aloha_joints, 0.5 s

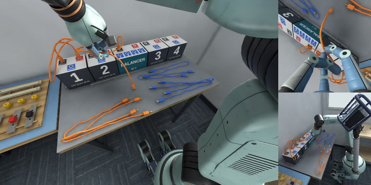R joints -43 -4 79 -37 89 -47, 438 159 260, 38 -29 -88, 8 96 -27, 16, tips 0 28 102, 9 3 146, -9 3 146. Torso joints 34. Base. Camera 86 180 448, 54 -24 -81, -41 -91 0
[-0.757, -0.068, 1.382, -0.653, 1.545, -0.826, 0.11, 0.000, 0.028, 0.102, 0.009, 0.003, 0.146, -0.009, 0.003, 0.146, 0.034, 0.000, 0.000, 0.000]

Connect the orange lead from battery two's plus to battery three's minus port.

[-0.774, 0.049, 1.378, -0.640, 1.548, -0.806, 0.01, 0.000, 0.028, 0.102, 0.004, 0.002, 0.144, -0.004, 0.002, 0.144, 0.034, 0.000, 0.000, 0.000]
